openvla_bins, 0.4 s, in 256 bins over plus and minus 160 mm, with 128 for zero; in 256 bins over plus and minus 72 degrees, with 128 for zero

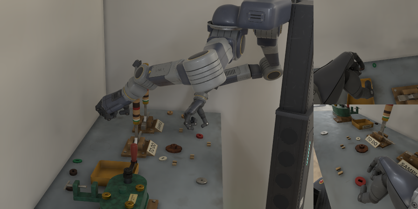R 183 112 1894, 23 97 -11, -88 16 -45, 24, tips 16 20 106, 16 74 108, 7 43 74, -10 40 66, -21 39 60. L -153 39 1523, -5 65 76, 100 -2 9, 24, tips 17 -20 106, 17 -74 108, 7 -44 74, -10 -40 66, -22 -39 60. Base. Camera 782, 1 -94 -34

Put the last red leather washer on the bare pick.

132 144 127 127 128 128 63 128 128 128 128 128 128 128 128 128 128 128 128 128 128 128 128 128 128 128 128 128 65 128 128 128 128 128 128 128 128 128 128 128 128 128 128 128 128 128 128
